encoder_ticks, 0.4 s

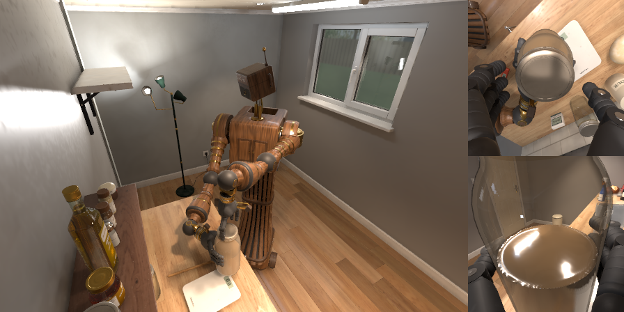R joints 48 -6 37 87 -71 -6, 750 63 168, 24 97 0, 97 -24 2, 107, tips 0 -62 145, 23 63 147, 0 63 147, -23 63 147. L joints 86 -15 24 -1 -109 -163, 747 58 310, 3 -1 -100, 100 3 3, 101, tips 0 60 145, 23 -59 147, 0 -59 147, -23 -59 147. Torso joints 843. Camera 1375 310 1034, -82 -29 -50, -33 94 -1
2592,1974,2472,3041,1240,1977,107,0,-62,145,23,63,147,0,63,147,-23,63,147,3029,1878,2324,2037,810,189,101,0,60,145,23,-59,147,0,-59,147,-23,-59,147,843

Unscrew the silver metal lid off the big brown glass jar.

2584,1974,2496,3033,1239,1992,93,0,-24,145,23,40,149,0,40,149,-23,39,149,2968,1871,2396,2018,798,187,85,0,56,146,23,-56,147,0,-56,147,-23,-56,147,844
